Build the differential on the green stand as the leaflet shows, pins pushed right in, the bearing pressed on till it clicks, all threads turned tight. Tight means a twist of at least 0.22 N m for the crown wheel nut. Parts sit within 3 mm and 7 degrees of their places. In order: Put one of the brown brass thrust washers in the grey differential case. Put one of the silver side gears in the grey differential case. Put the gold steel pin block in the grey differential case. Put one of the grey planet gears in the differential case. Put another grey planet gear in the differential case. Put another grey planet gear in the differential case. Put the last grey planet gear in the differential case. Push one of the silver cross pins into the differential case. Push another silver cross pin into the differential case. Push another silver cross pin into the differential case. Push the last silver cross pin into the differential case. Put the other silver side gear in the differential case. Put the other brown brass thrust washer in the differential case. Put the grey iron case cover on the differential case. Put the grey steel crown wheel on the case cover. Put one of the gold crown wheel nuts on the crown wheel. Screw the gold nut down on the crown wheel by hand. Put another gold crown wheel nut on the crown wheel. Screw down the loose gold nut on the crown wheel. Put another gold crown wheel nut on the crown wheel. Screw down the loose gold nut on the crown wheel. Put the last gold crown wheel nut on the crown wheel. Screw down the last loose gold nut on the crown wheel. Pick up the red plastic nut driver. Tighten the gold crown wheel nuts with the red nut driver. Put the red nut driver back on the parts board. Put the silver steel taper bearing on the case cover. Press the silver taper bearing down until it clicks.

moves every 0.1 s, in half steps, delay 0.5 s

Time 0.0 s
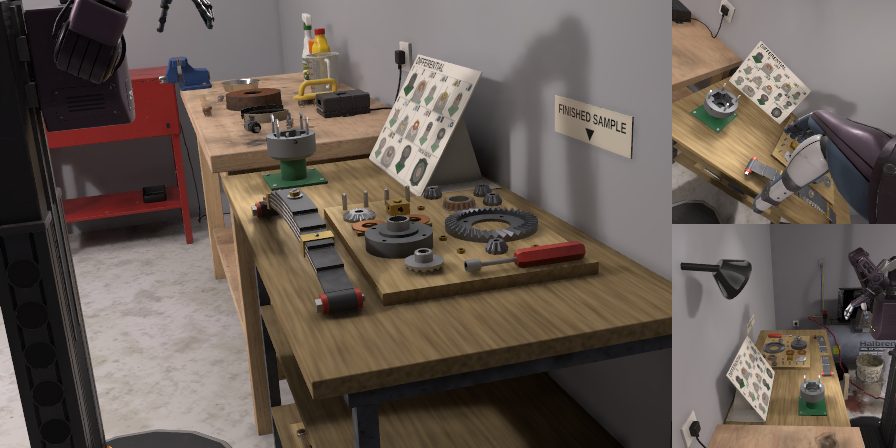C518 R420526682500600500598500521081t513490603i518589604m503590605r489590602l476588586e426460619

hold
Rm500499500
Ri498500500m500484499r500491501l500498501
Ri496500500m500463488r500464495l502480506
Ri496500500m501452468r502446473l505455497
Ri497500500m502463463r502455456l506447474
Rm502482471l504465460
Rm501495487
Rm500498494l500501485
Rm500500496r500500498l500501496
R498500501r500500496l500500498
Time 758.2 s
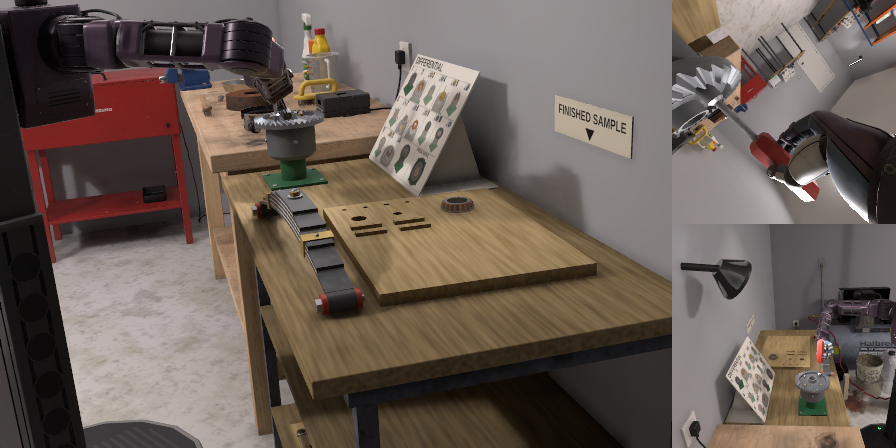C518 R457559730538489592408503539021t513522604i520555605m505555605r492536547l482535543e457535620

R495498504499532498500e509484529
R495498504499530498500
R495498504499526498500
R496500502499516498500
R496500502500508500500t507550466i496474487m498476487
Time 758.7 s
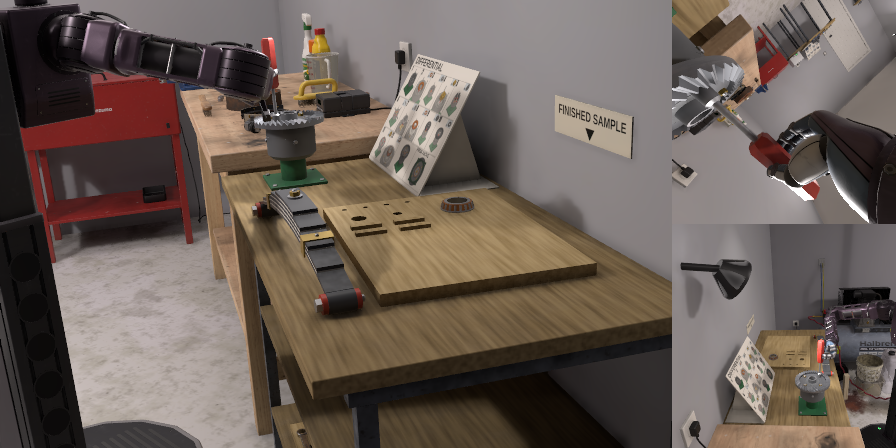C518 R456559730563489577423502564021t513521605i520554605m506555605r492536547l482535542e455543619

hold
hold
hold
hold
hold
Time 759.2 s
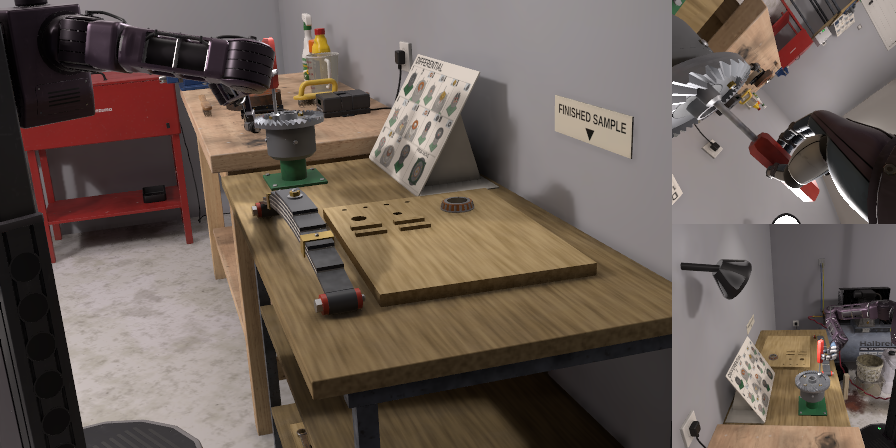C518 R456559731577489563437503577021t514521605i520554605m506554604r492536547l482535542e457542624

R496498502500512500500
R495498504500522500500e507490532
R495498507500528500500e508484549
R495498507500530500500e506488555
R495498504500528500500i497475488m499477488e503498547
R495498503500524500500
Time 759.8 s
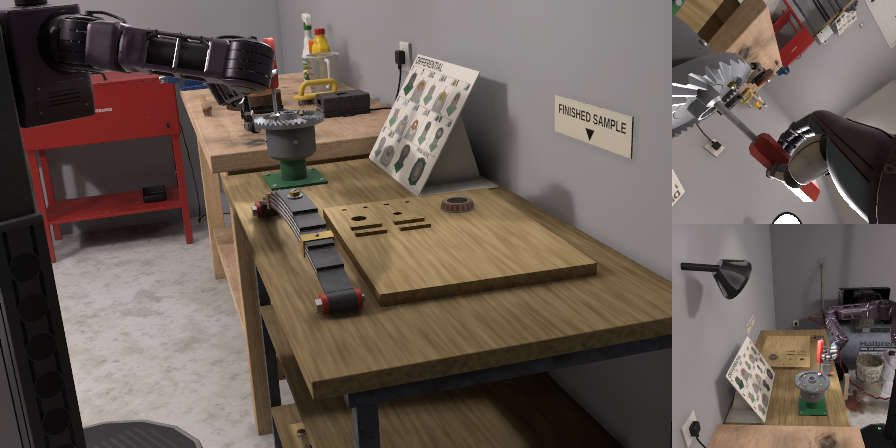C518 R456559731579490561439503579021t514520605i519554605m505554604r492536547l482535542e457542625

R496498502499516498500m499478489
R496498502
R496498502502504499500
hold
hold
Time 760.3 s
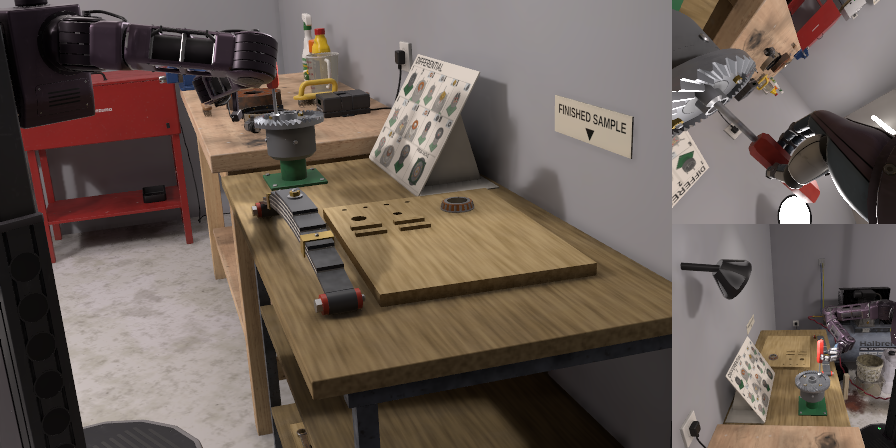C518 R456559731590490543457503590021t514520605i519553604m504553604r492536547l482535542e458540636

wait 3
R496498502500514500500
R495498504500524500500
R496498506500528500500t506551465i497475489m499479490
R498498505502522499500
hold
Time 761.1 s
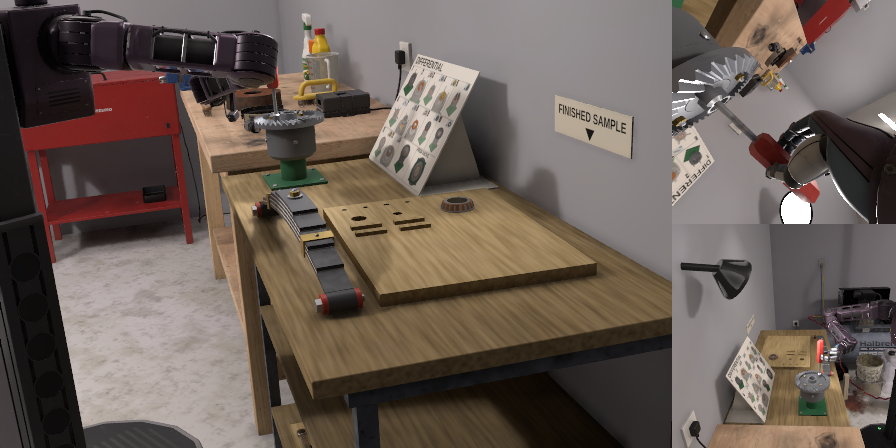C518 R456559731591489540460503591021t514520605i519553604m505553604r492536547l482535542e458541638

R501500502
hold
hold
hold
hold
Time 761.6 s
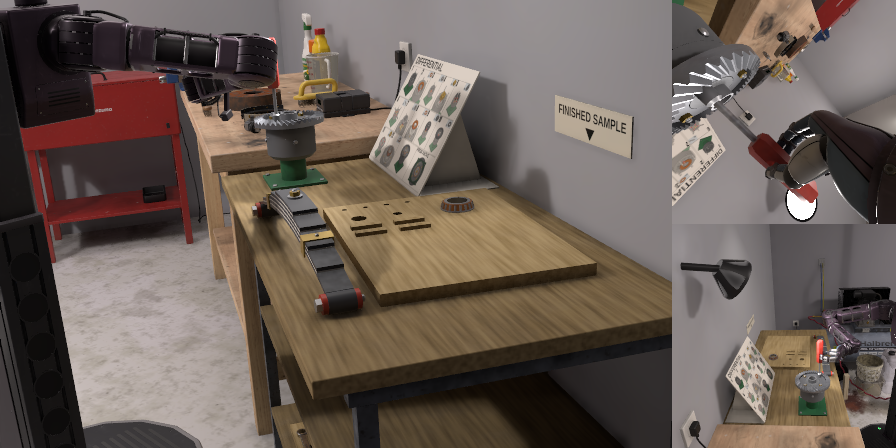C518 R456559732596489527473503596021t514519605i520553604m506553604r492536547l482535542e457543645

hold
R500500500498496501500t505552465i496477490
R499500498498486501500
R500500496500480500500
R500500496500482500500
R501500497500490500500
hold
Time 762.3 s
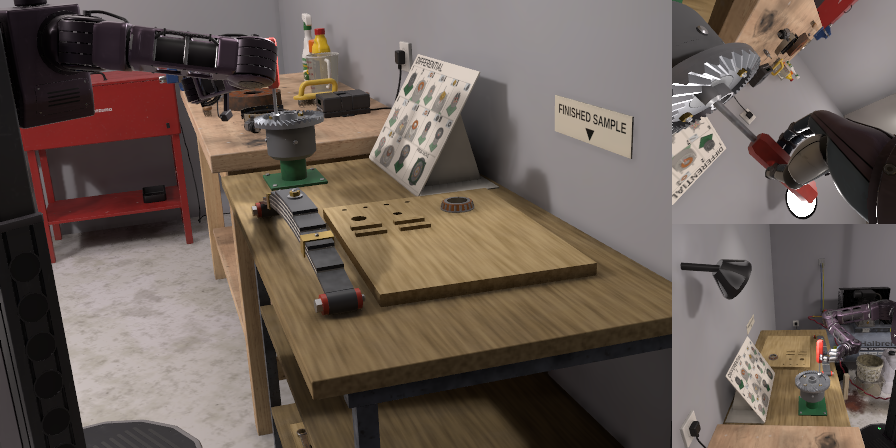C518 R456559732596489527473503596021t514519605i520553604m506553604r492536547l482535542e457543645

R498502501497500499500t505551464i493476489m498477488
hold
hold
R500492500499498498500t506549468m500478489
R498486501t504543476i496479492m501482492
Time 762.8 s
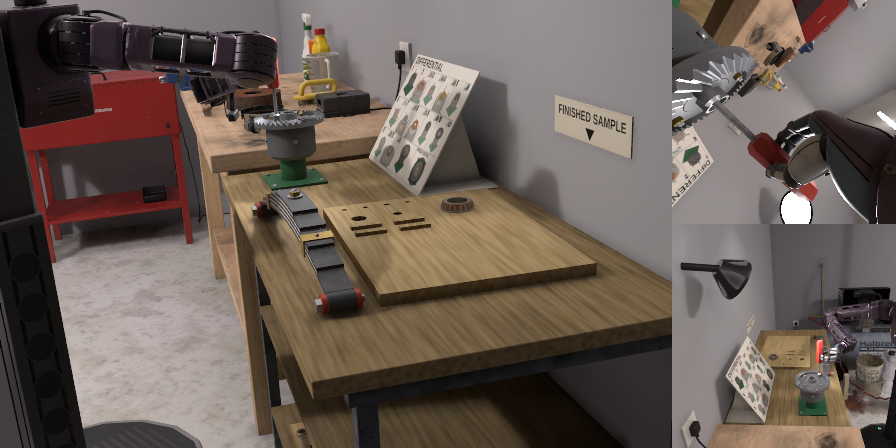C518 R456559731590490541459502591021t514521605i523554605m506554605r492536547l482535542e458541637

R498480501501496497500t501537482i497483494m501486494e503478496
R496476502502496499500t499533486i497486495m499488495e504472498
R496470500t497529488i496487496m497489496e504470498
R496464500501500497500t499526491m498487495e503472501
R495482498t501524492i496487496e502482499
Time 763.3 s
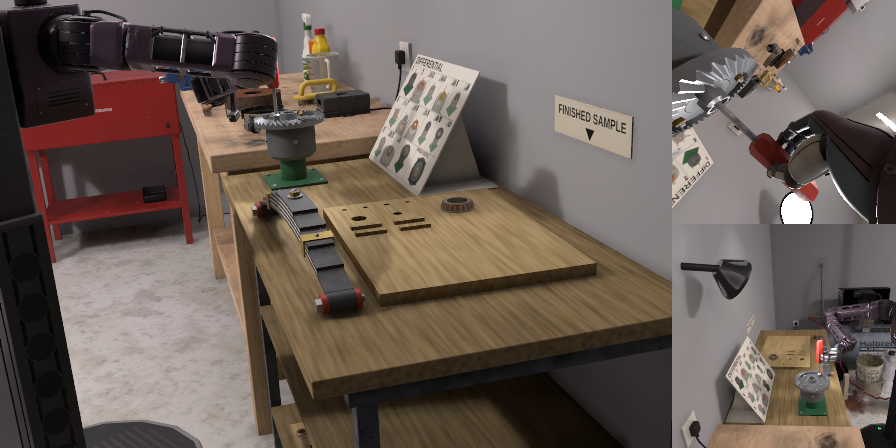C518 R457559731590490543457503590021t514521605i521554605m504554605r492536547l482535542e458540636

Rt505522493m500485493e500494500
R500502500t505522493i497488496m500486494
Ri498489497m500488495
Rt502522494m500490496
Rt500521494
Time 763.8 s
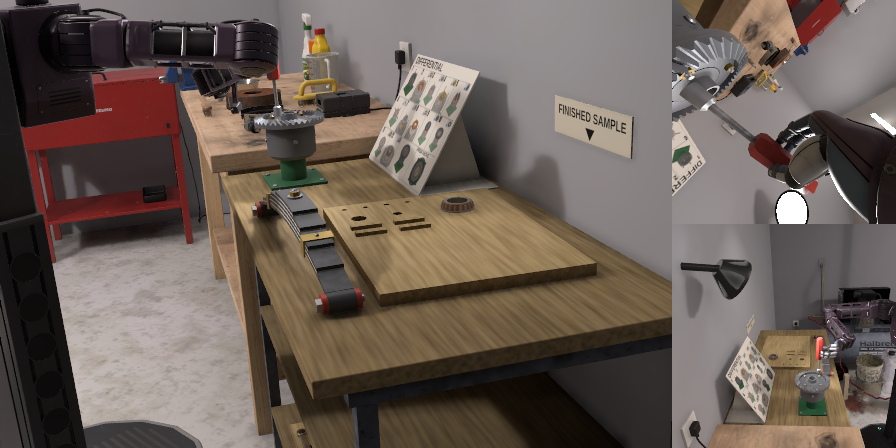C518 R456553731589489545455502590022t512522604i522556606m505558607r492536547l482535542e459534636

hold
hold
R511500504e502486499
R527498505e502478495
R541496507500498500500t499521494i499490497e500482487
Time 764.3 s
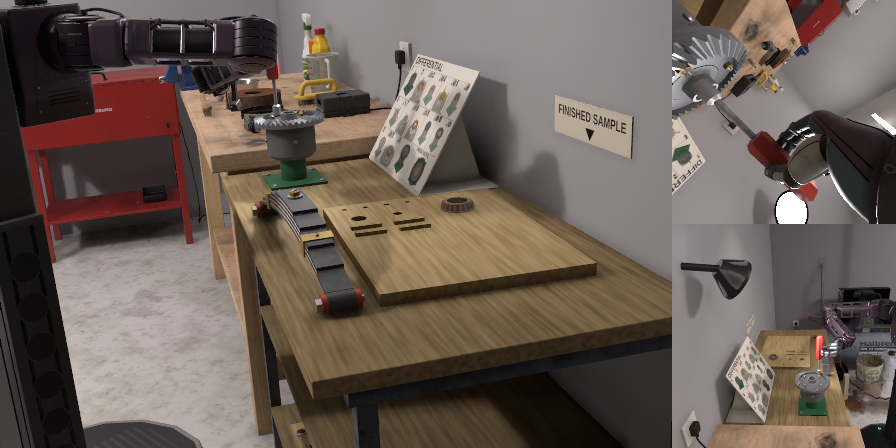C518 R457553731589489544456503590022t516521605i520556606m505555606r492536547l482535542e459534636

R547496506e499488485
R550498507
R548498508499498503500
R541496507
R529496504
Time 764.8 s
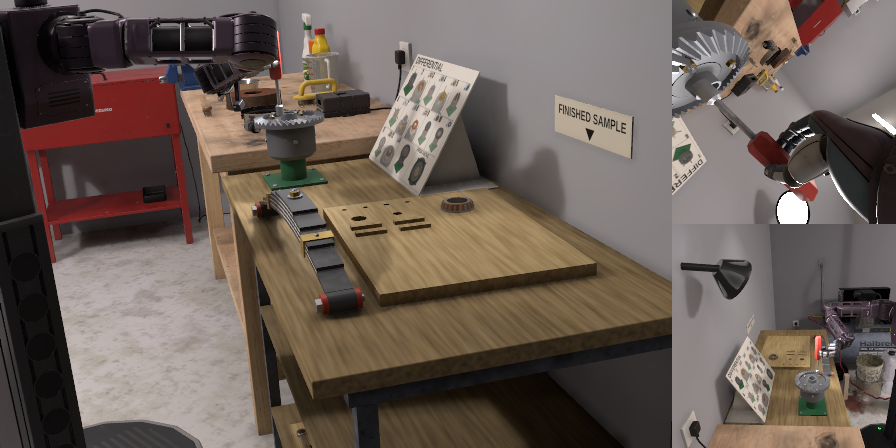C518 R460553732589489545455503589022t516521605i520556606m505555605r492536547l482535542e459531635

R513498500
R503498501
hold
hold
R496498500
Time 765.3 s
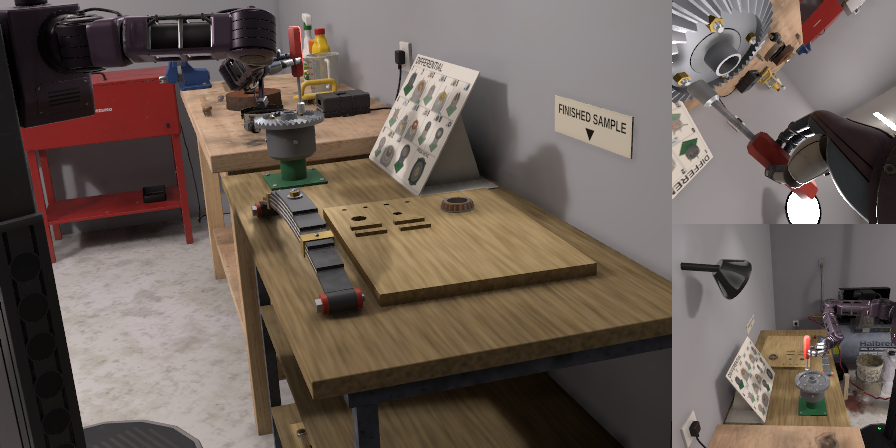C518 R472553734588491546454503589023t515520605i521555606m505555606r492536547l482535542e459530633

hold
R496498500
hold
hold
R496498500
hold
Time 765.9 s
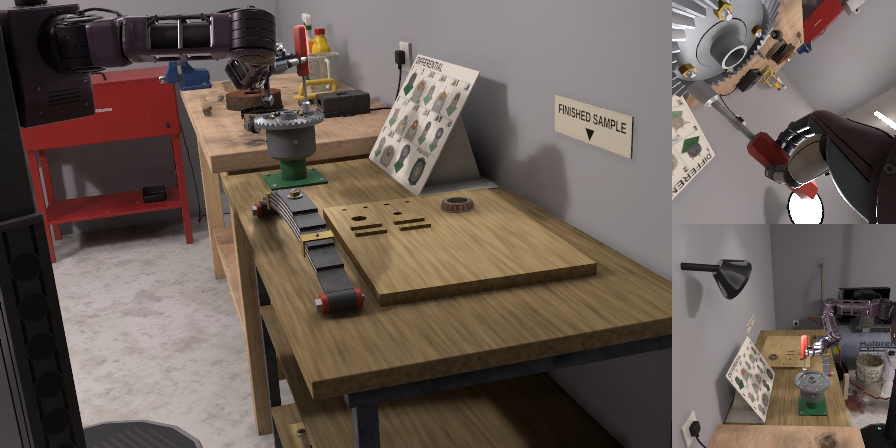C518 R474553734588491546454502589023t515520605i521555606m505555606r492536547l482535542e459529632

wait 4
R498498501
Ri498491498m499491497
hold
hold
R497506504504504498500
R496512506506508499500
R496514506
R495512504503502501500
hold
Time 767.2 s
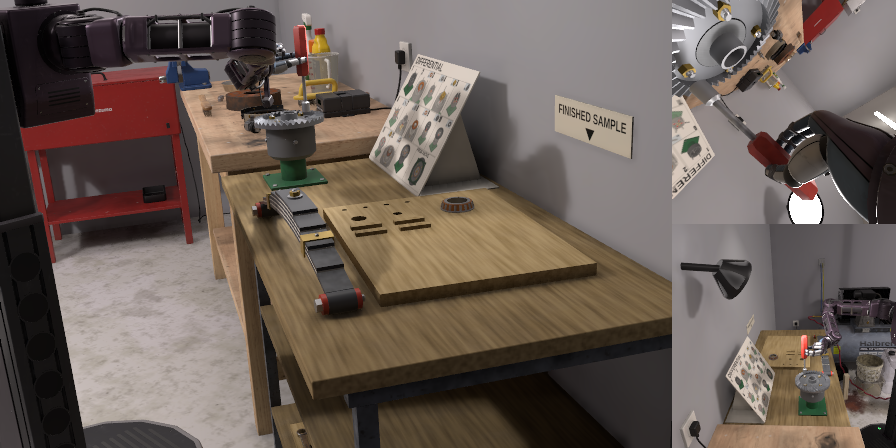C518 R474553734588491546454502589023t515521605i521556606m505556606r492536547l482535542e459529632

R497502499
hold
hold
hold
hold
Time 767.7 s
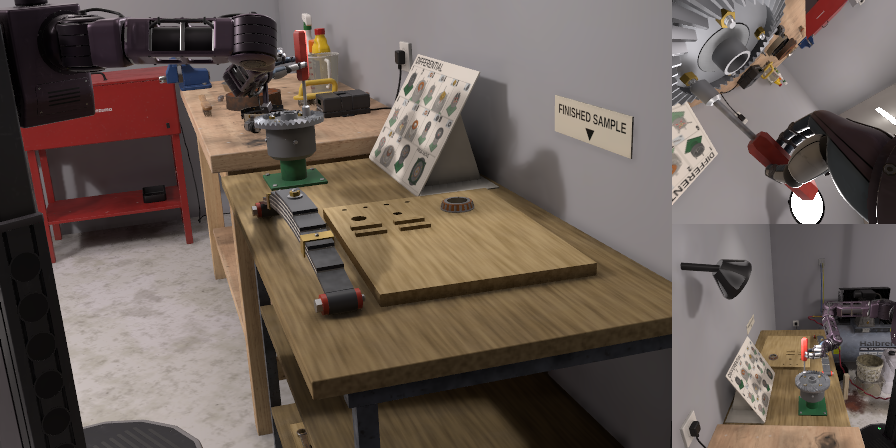C518 R474556735590490543457499590023t515521605i521556606m505556606r492536547l482535542e459532635

hold
R496498497
R497498493
hold
hold
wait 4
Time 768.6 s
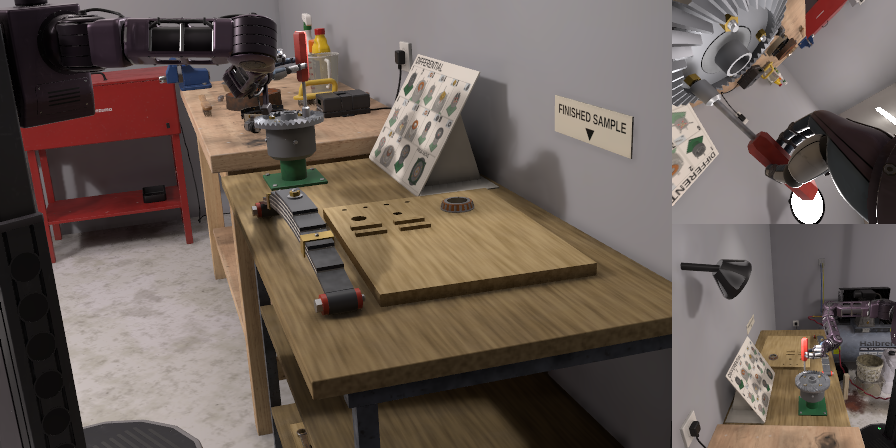C518 R474556734590490542457499590023t515521605i521556606m505556606r492536547l482535542e459533635

R497498499500492500500
R499498498500486500500
R499500498500488500500
hold
R496502502500502500500
R496502502
R496504500499498498500
R497504499
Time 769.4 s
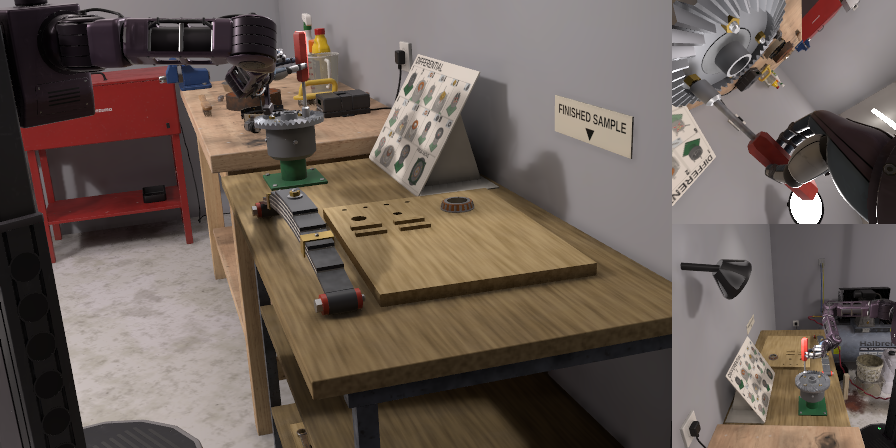C518 R474556734587490548452499588023t515521605i521556606m505556606r492536547l482535542e459533632

R497502499500502500500
R496502502500508500500
R495504504500512500500
R495506504500514500500
hold
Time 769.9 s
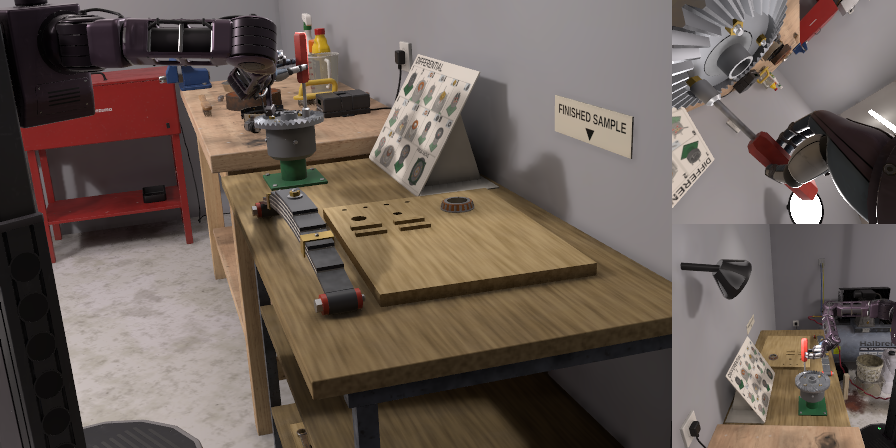C518 R474557734587489549451500587023t515521605i521556606m505556606r492536547l482535542e459533632

hold
hold
hold
hold
hold
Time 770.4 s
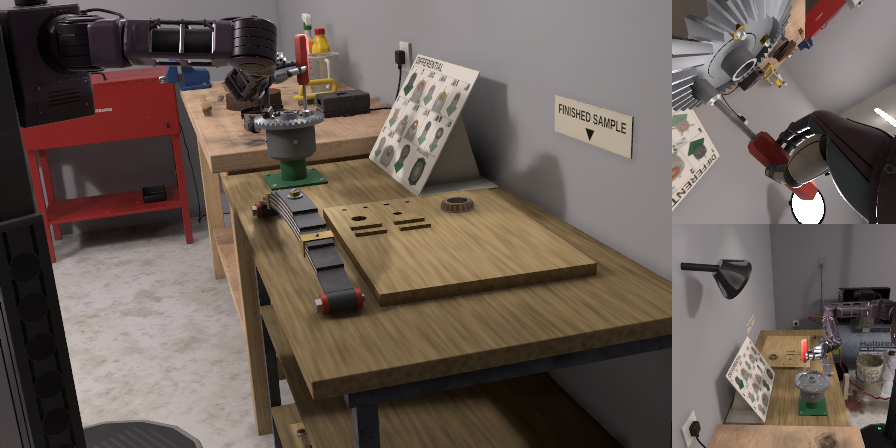C518 R474558734590490542458500591023t515521605i521556606m504556606r492536547l482535542e459534635

R496498502500512500500t501533485i498484494m500484493r500499501l500500501
R495498504500522500500t504546471i496475489m500476487
R495498507500528500500t505550465i495473487m500474485
R495498507500532500500i495472487m500473485r500501499
R495496507502532499500i497470486
R495496507501532497500i495471486l500500499
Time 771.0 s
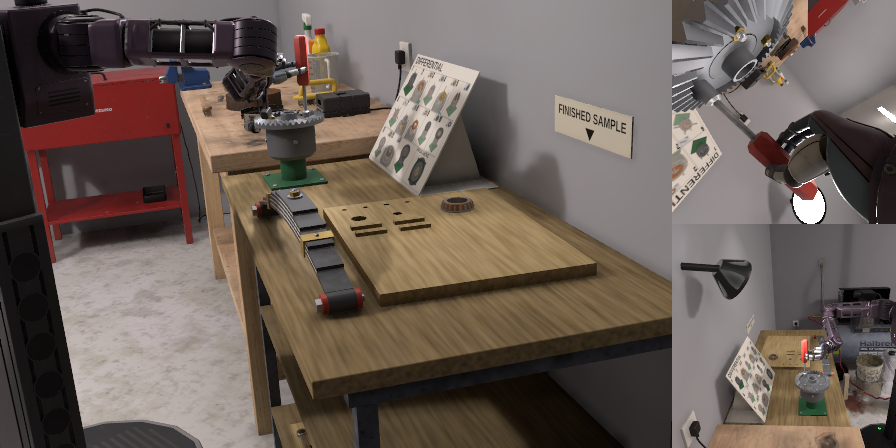C518 R474558734591490541459500591023t515521605i521556606m504556606r492536547l482535542e459534636

R494498505499528498500e489546532
R497498504500522500500t507549465i494472487e486572511
hold
Ri494473488
hold
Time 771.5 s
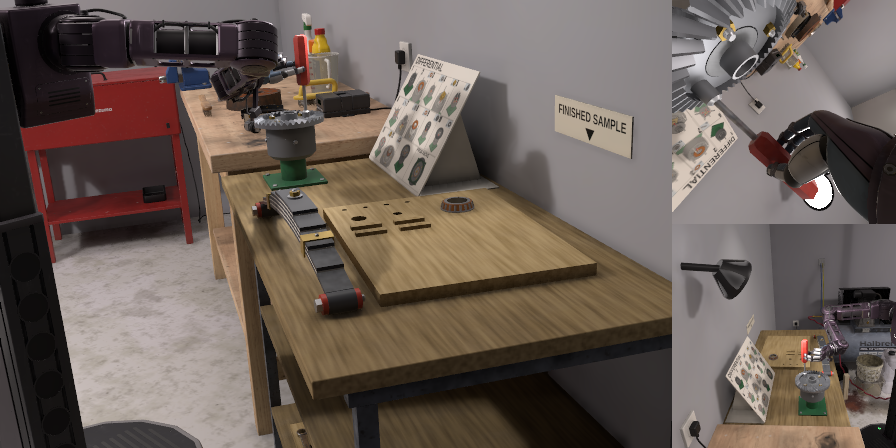C518 R474558735598490516484499599021t514522605i521556606m504556606r492536547l481535543e457537649

R498498501500502500500
R498498501
Ri495472487
R497498499502504499500
hold
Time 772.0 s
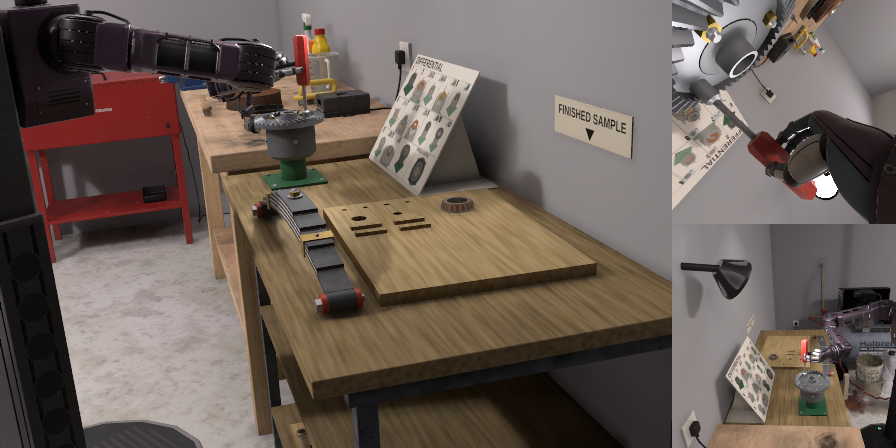C518 R474558735599490505495500600021t515522605i521555606m504555606r492537547l481535542e456546650

Ri494473488
hold
hold
hold
R497498499500492500500
R496498497500482500500
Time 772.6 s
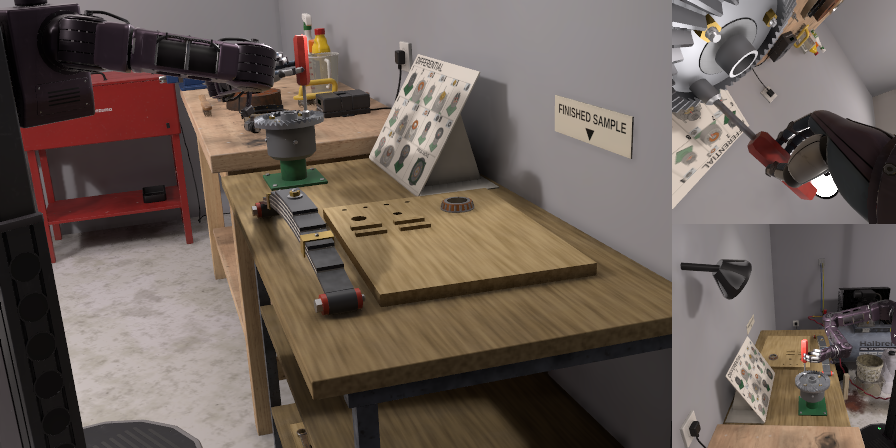C518 R474558735599490503496499600021t515522605i521555606m504555606r492537547l481535542e456546650

R497498495500476500500
R497498495500478500500
R497498499500486500500
hold
R496498502
hold
R497498499502498499500t505548468i495474488m500475487
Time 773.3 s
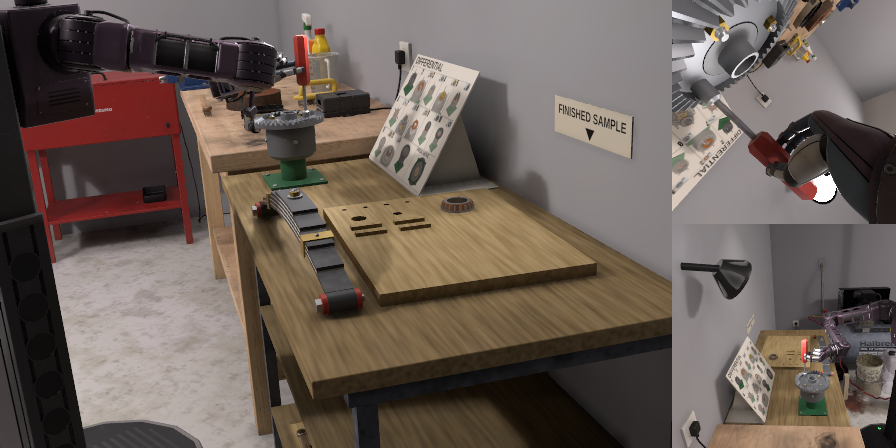C518 R474558734598490516484500599021t515522605i521556606m504555606r492537547l481535542e457544643

R497492499502496499500t503542475i496477491m501479490
R497486499502496499500t501536482i497481493m500482492
R497482499500496500500t500532486i497485495m501485494
R497482499500496500500t500529488i497487495m504488495
R498478501t500527490i497488496
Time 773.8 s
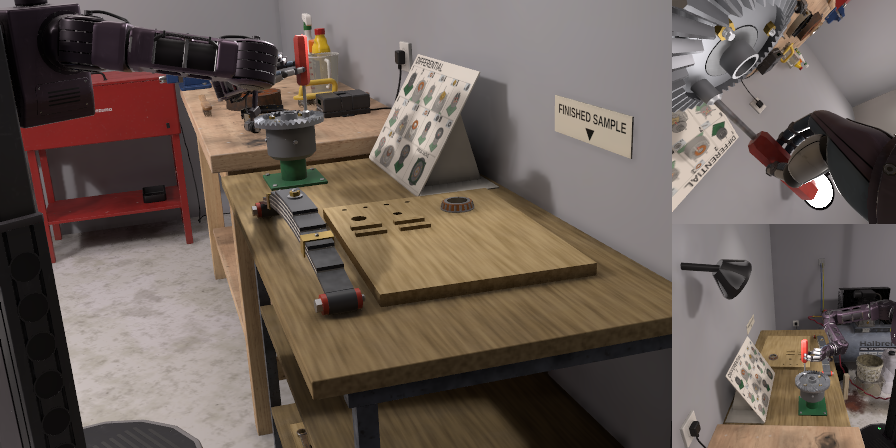C518 R474558734597490520480500598021t515522605i521556606m504555606r492537547l481535542e457544642

R497478499t500525491
R496484500t501523492i497488497m500486495
Rt501522492i498489497m500487495
hold
Rt501522493
